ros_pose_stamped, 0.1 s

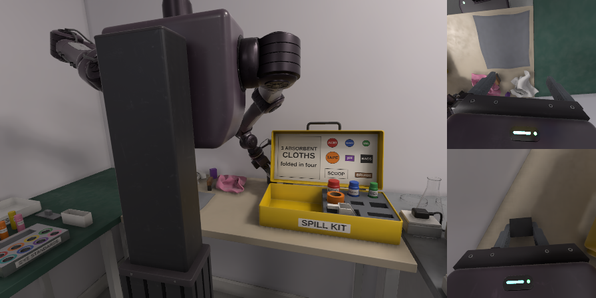R 628 -160 54, 23 -47 -85, -89 -45 0, 43. L 419 312 311, 0 0 -100, 26 97 0, 110. Base. Camera -508 -256 450, 94 27 -22, 27 -96 -5
right_pose: {position: {x: 0.6276, y: -0.1600, z: 0.0541}, orientation: {x: 0.818, y: -0.505, z: 0.233, w: 0.146}}
right_gripper: {position: 0.0427}
left_pose: {position: {x: 0.4194, y: 0.3122, z: 0.3110}, orientation: {x: -0.129, y: -0.992, z: 0.000, w: 0.000}}
left_gripper: {position: 0.1100}
base: {forward: 0.0000, left: 0.0000, turn_left: 0.000}

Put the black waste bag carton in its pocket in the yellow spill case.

right_pose: {position: {x: 0.6119, y: -0.1314, z: 0.0770}, orientation: {x: 0.818, y: -0.505, z: 0.234, w: 0.146}}
right_gripper: {position: 0.0356}
left_pose: {position: {x: 0.4191, y: 0.3123, z: 0.3112}, orientation: {x: -0.129, y: -0.992, z: 0.000, w: 0.000}}
base: {forward: -0.0001, left: -0.0001, turn_left: 0.000}
